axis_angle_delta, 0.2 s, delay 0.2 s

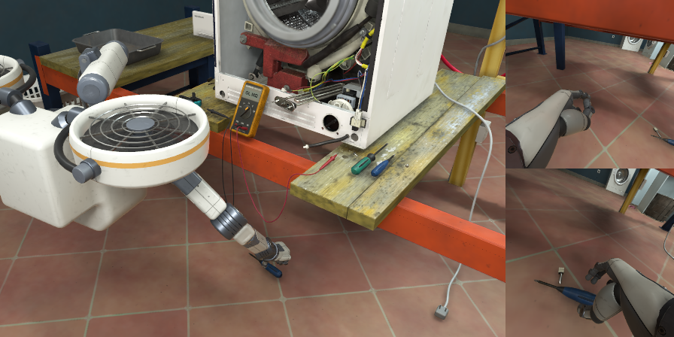R 366 -398 60, 15 28 -95, 92 -39 3, 48, tips 14 15 125, 24 79 125, 7 79 125, -10 40 66, -21 39 59. L 298 71 256, 26 -67 -70, -95 -29 -8, 0, tips 33 -78 94, 28 -110 122, 6 -40 64, -10 -38 59, -22 -38 55. Camera -779 -915 1238, 75 39 -53, 47 -88 1

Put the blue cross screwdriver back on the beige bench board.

right position: 0.4 1.3 -0.3; rotation: 0.15 0.27 0.95 4.1; gripper: 4.8; thumb: 0.0 0.0 0.0; index: 0.0 0.0 0.0; middle: 0.0 0.0 0.0; ring: 0.0 0.0 0.0; little: -0.1 0.0 0.0
left thumb: 0.0 0.0 0.1; index: 0.0 0.0 0.0; middle: 0.0 0.0 0.0; ring: 0.0 0.1 0.0; little: 0.0 0.0 0.0
